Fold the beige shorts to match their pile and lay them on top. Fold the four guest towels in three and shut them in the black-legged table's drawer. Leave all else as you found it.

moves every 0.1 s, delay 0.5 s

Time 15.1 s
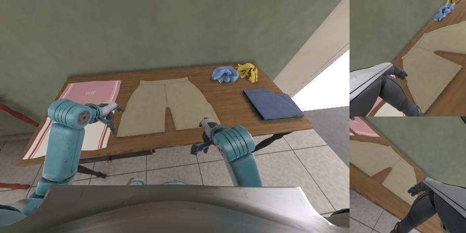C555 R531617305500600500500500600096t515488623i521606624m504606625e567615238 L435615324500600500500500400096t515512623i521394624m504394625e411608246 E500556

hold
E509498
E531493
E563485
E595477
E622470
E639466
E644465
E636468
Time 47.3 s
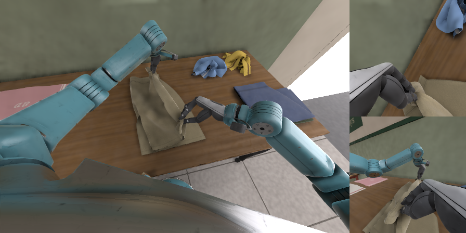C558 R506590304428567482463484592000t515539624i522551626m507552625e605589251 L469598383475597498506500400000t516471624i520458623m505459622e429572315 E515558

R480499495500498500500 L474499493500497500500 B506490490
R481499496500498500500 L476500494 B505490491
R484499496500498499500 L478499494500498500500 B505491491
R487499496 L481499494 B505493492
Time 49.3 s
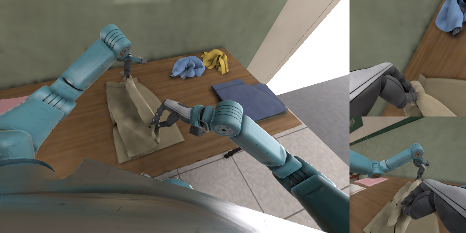C558 R484590300429567476456484588000t513540624i522551626m505553625e588595260 L441598375474597496515500401000t516471624i520458623m505459622e407574305 E515558

Rt508537480
hold
R501501500499500501500 L500501501500500501500
R503505500498500503500 L502503501498499506500
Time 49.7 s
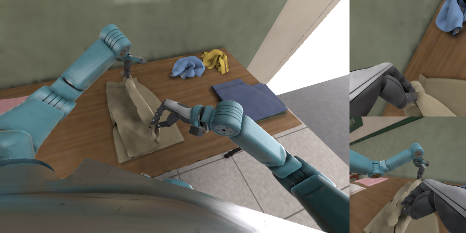C558 R484590300429567476456484588000t512540624i522551626m501552625e588595260 L441598375474597496515500401000t516471624i520458623m505459622e407574305 E515558

R506509501497501505500 L504506502497498511500
R508512502496501506500 L506507503497498513500
R508512502495501506500 L505507503497498513500
R508512501495501506500 L504507502497497513500
R508512501495501506500 L505507502498497513500
R508513501495501506500 L505508503498498514500
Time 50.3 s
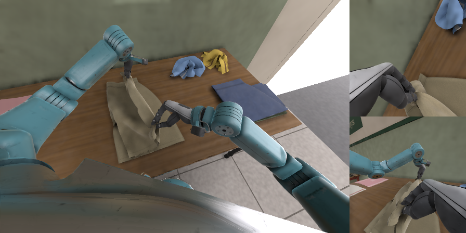C558 R485592300427563475457484589000t512541624i522551626m501552625e589596258 L441599376467594493516499401000t516471624i520458623m505459622e410573307 E515558

R508513501495502506500 L504508503497498514500
R508513501495502506500 L504508503497498513500
R508512501496501505500 L505507503497498513500
R508512501496501505500 L504508503497498513500
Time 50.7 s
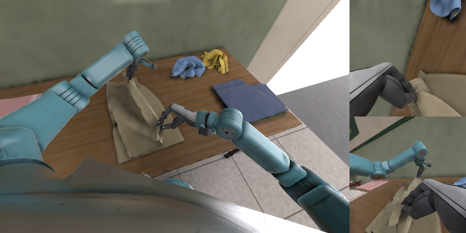C558 R488596301421555472459487590000t512541624i522550626m501553625e593597252 L443602376450586487521498402000t516471624i520458623m505459622e418573311 E515558

R508513502495501506500 L504508503497498513500
R508513501495501506500 L504509503497498514500
R508513501495501506500 L504508503498498514500
R508513501495501506500 L503508503498498513500
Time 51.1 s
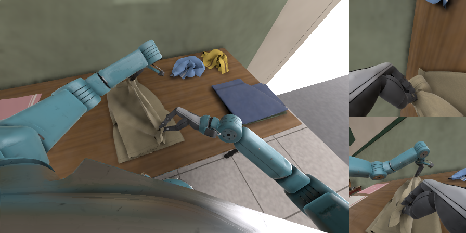C558 R491601302416546471462489592000t512541624i522550626m501553625e595598248 L444605377435574482524497403000t516471624i520458623m505459622e427573314 E515558

R508513501495501506500 L503509503497498513500
R508513500495501505500 L503509503497498513500
R507512500495501505500e499504492 L503508503498498512500
R504508500t509537480i496473485m504485492e500502496 L501505502499499507500
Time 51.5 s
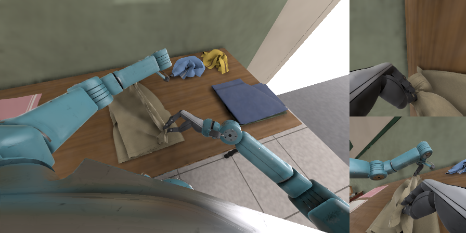C558 R494605302412537470464491593000t512541624i522550626m501553626e596599244 L446608378423559476528498404000t516471624i520458623m505459622e438572316 E515558

R502504499e500500498
Re501499499 L499500501
hold
hold
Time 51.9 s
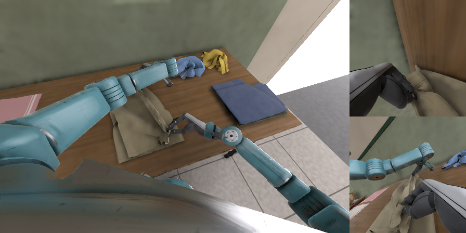C558 R497610303409527469467494594000t511541624i522550626m501554626e595601240 L447610379414543471532500405000t516471624i520458623m505459622e450572316 E515558

hold
R501504500 L500505501
R503508500 L501508501
R504511500 L502510500
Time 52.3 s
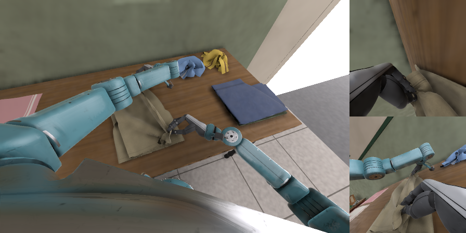C558 R497611303408526469467495594000t512541624i522550626m509556627e595601240 L447610379414541471532500405000t516471624i520458623m505459622e452572316 E515558

R503510500 L502509500
R502507500 L501507501
hold
hold
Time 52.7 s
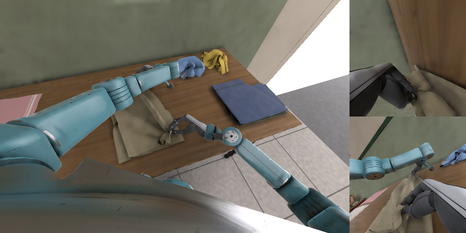C558 R497612303408526469467495594000t512541624i522550626m509556627e595602240 L448612379414541471532500405000t516471624i520458623m505459622e453572316 E515558

hold
Rt508536480 L499501500t503463484m500506496
Rt506523489i497485493m496490494 Lt502472490i499507495m500496500
Rt504496499i499508500m495508498 Lt500494499i501482504m499480504
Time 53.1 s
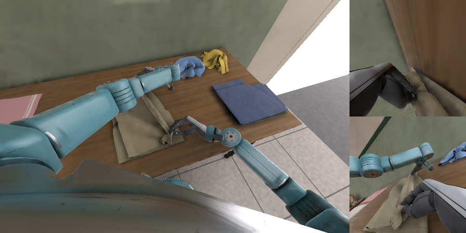C558 R498615304409526469467495594000t512541624i522550626m509556627e594602239 L448614379414541471532500405000t516471624i520458623m505459622e455572315 E515558

Rt503477501i499522501m498519499 Lt499511501i501468503m499469504
R500500499t504473501i499525500m498517498 Lt499517501i500473502m499469502
Ri499522499m499515499 Li500479499m500481500
Rt500491500i499510499m499506500 Lt499507500i500491499
Rt500499500i500503500 Lt500501500i500496500m500499500
Ri500499500
hold
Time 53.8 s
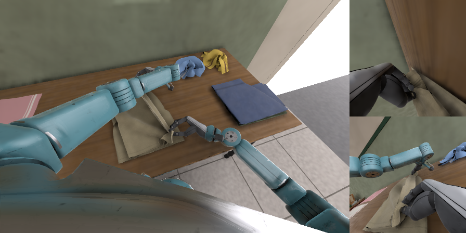C558 R498615304409526469467495594020t514530624i522563626m505568626e594602239 L448614379414541471532500405022t516473624i521436626m504435626e455573315 E515558

hold
hold
hold
hold
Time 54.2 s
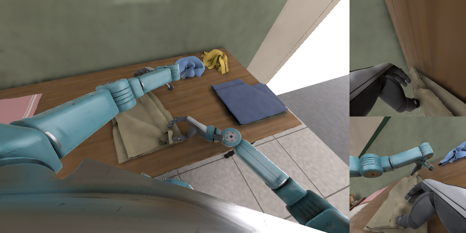C558 R498615304409526469467495594045t515517625i521577625m504577626e594602239 L448614379414541471532500405045t515483624i521423625m504423625e455573315 E515558

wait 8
R507499503 L504499501
R513499505 L508498502
R517499506 L511498503
R517498506 L510498503
R517498506 L510499503
R516498506 L510499503
R517499506 L510498503
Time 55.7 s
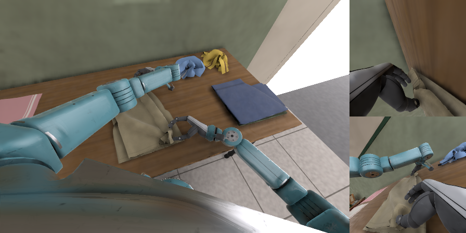C558 R501615305409526469467495594045t515517625i521577625m504577626e595602239 L450614379414541471532500405045t515483624i521423625m504423625e458572315 E515558

R516498506 L509498501e534485491
R513495504501500498500 L509496501500501498500e507495500
R509491503502500495500 L507492499500502496500
R506490502502500493500 L503491497499502494500
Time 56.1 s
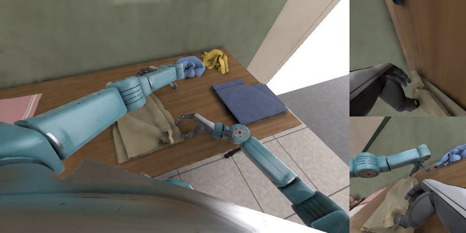C558 R508614307409526469467495594045t515517625i521577625m504577626e597601238 L454614381414541471532500405045t515483624i521423625m504423625e467569314 E515558

R506490503502501493500 L502490496499501494500
R510487503502501491500 L506487496499502492500
R512482504503500488500e522476512 L509483495499503489500
R514478505504500485500 L508480494499503488500
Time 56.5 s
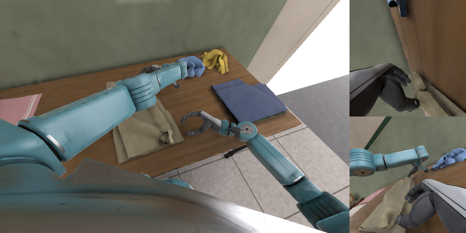C558 R513612309410530469467495594045t515517625i521577625m504577626e601598239 L457612381414543472531499405045t515483624i521423625m504423625e468567314 E515558

R514477505504500485500 L509479494499503488500
R515478505504500485500 L510478494500504487500e478486509
R515478506504501485500 L510479494500504487500e476475512
R514478505504501485500 L509479494499503487500e478474510
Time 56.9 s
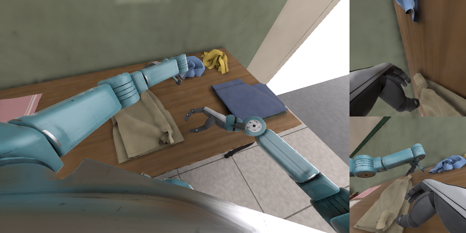C558 R517607311414543471467496594045t515517625i521577625m504577626e608591242 L460607379419553474527495404045t515483624i521423625m504423625e455568317 E515558

R514478505504501485500 L509480494498503487500e482480507
R514479505504501484500 L509479494499503487500e485485504
R514479505504501484500 L509480494499503487500e486490502
R510484504503500489500 L507484496499502490500
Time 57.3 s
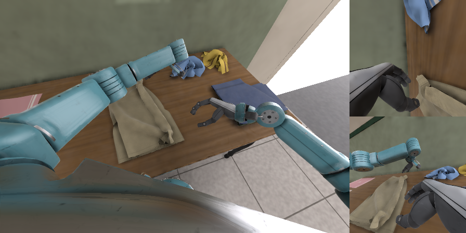C558 R524598313426563475467498594045t515517625i521577625m504577626e615580247 L465598377429567479520490402045t515483624i521423625m504423625e445563320 E515558

R505492502501500495500
L501498500500500499500
hold
hold
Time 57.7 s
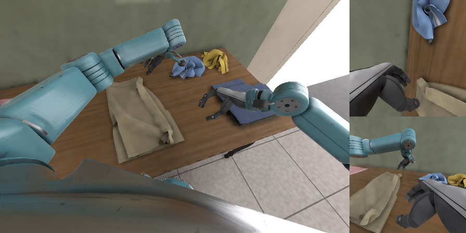C558 R531590315442579481468499595045t515517625i521577625m504577626e618571253 L469590375442579481513486402045t515483624i521423625m504423625e438556322 E515558

hold
R497501501500499499500 L498500499500501499500
R481505502501498496500t500494500i500506500m500505500 L485498493500503495500
R463508503503497493500t500488500i500512500m500511500 L470496487501505491500
